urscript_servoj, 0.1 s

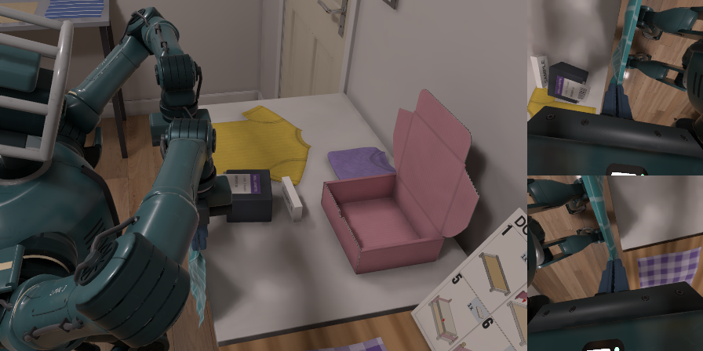R joints 144 35 -109 122 -46 82 -14, 300 -105 218, 0 -1 -100, 100 -1 0, 2. L joints 125 35 -87 120 126 -95 -3, 298 95 229, 0 0 -100, -100 1 0, 2. Torso joints 252. Base. Camera 249 -710 830, 20 76 -61, 97 -23 3
servoj([2.5070, 0.6058, -1.9089, 2.1243, -0.8065, 1.4296, -0.2404]) # right
rq_move(250) # right
servoj([2.1786, 0.6145, -1.5225, 2.0907, 2.2057, -1.6606, -0.0602]) # left
rq_move(251) # left
set_torso([0.252])
set_base([0.000, 0.000, 0.0000])

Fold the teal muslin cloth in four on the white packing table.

servoj([2.5012, 0.6066, -1.9326, 2.1778, -0.8275, 1.3801, -0.2156]) # right
rq_move(255) # right
servoj([2.1596, 0.6223, -1.5367, 2.1416, 2.1863, -1.6262, -0.0338]) # left
rq_move(255) # left
